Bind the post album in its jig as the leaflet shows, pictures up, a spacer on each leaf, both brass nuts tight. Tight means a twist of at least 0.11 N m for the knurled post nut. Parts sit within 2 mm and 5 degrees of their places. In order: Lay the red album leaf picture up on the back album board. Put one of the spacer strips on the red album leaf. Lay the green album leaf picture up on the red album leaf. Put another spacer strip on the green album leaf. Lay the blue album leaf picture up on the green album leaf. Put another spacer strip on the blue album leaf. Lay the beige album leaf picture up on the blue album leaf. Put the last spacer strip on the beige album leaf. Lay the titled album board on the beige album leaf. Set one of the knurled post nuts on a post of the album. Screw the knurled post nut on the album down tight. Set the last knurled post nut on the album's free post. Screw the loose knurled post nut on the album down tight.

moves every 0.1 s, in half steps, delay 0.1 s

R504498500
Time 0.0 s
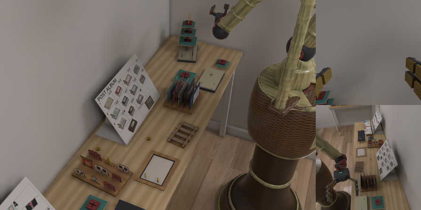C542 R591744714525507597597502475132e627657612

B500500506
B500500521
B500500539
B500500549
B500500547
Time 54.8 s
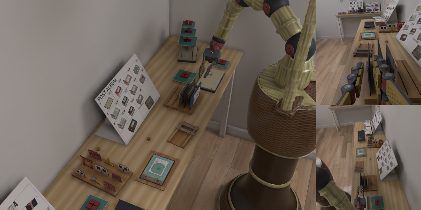C542 R559824672461525411409500540018e609714688

hold
hold
hold
Re488502519
R497498495
Re485504513
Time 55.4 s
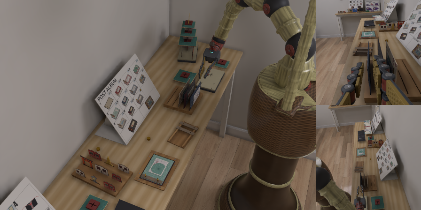C542 R559824672461526412408500540018e609714688

hold
Re490506510
hold
R500498496
R498508485500502500500
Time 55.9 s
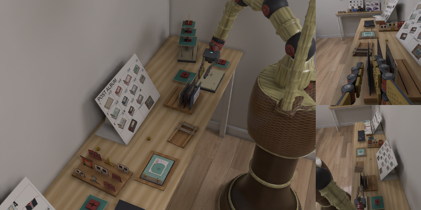C542 R559825671461526411408500540018e608714689

R496522472
R495532466500502500500
R490536466
R487536466
R488536467
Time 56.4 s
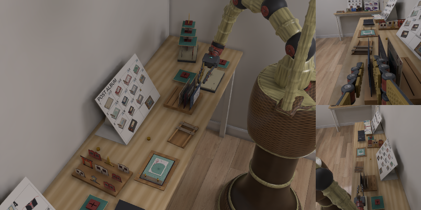C542 R557831666460525412409500541018e606718688

R490530474502502499500
R494522478
R497510486
hold
hold
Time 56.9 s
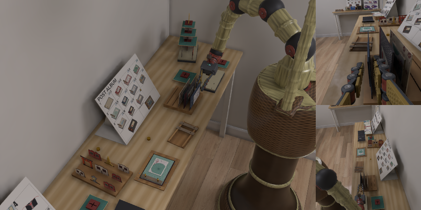C542 R555839660460526412409501542018e603724686

R502496499500500500482
hold
hold
hold
hold
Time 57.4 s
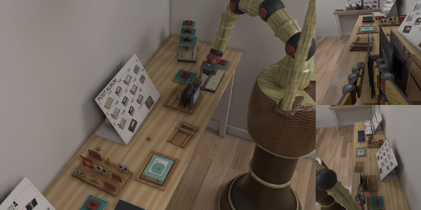C542 R555839660460526412409501542012e603724686

hold
hold
hold
hold
hold
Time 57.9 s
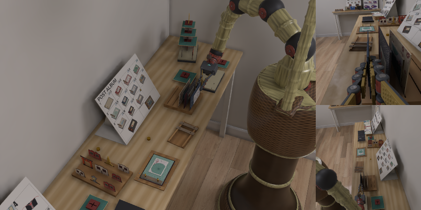C542 R555839660459526412409500542004e603724686

hold
R501478497
R501456497
R501430497
R500414496
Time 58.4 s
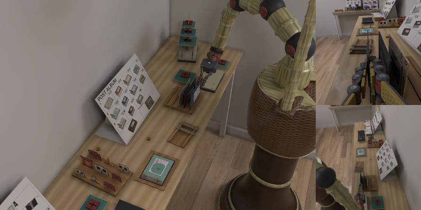C542 R555833660459526412409500542004e603720686

R499394494
R495384487498500497500
R480396456493500483500
R463424422488502470500
R451466397484502461500
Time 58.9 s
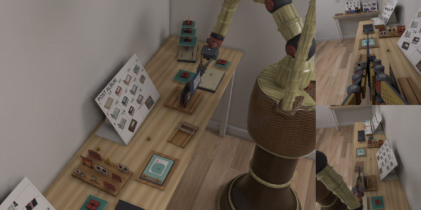C542 R552808654461528412410508543004e603695680

R447498387484504456500
R445516384483506454500
R445520384485508453500
R447522383486508455500
R450522384488508454500
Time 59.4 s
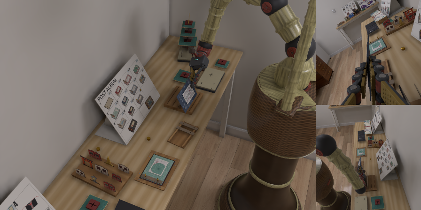C542 R538809625468530410423548543004e587689665

R450522384488508454500
R448522385488508454500
R448522385489508453500
R447522387489508453500
R447522387489508453500
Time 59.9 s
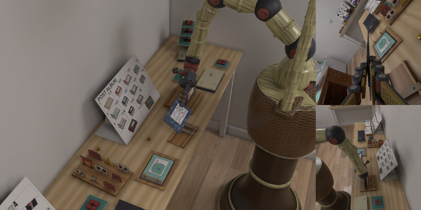C542 R523815595476532408453579540004e569693646

R449522386489510453500
R449522386492510454500
R449522386492510454500
R449526386493508456500
R449532391494508457500
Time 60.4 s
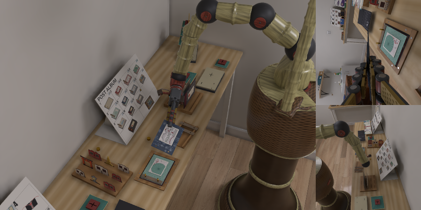C542 R509821565484533407493594534004e555699623

R456542406496508468500
R464550421497506479500
R476550445
R485542465
R493524483
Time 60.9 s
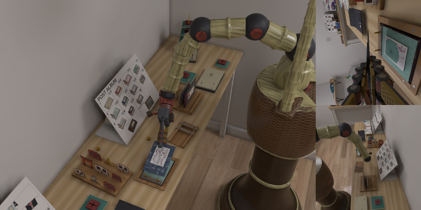C542 R499833544488533406514594531004e548712606

hold
hold
hold
hold
hold
R505496502
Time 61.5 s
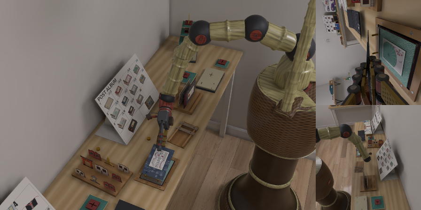C542 R498835543487533407514594532004e547715604

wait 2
R503496501
hold
R502498499
R497504499498500501500
R493510499
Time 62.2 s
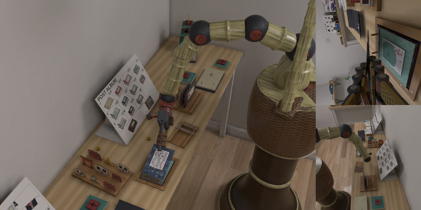C542 R498835543487533407514594532004e547715604

R496510500498502501500
R498506501
R503504501
R503504501
R504502500
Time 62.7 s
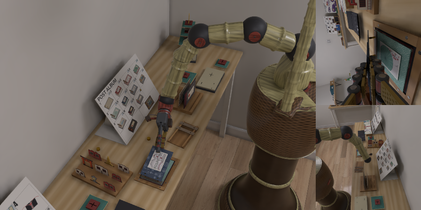C542 R497839543486532406513594530004e547719604

hold
R503498498
R502500499
R502506499
R502512499
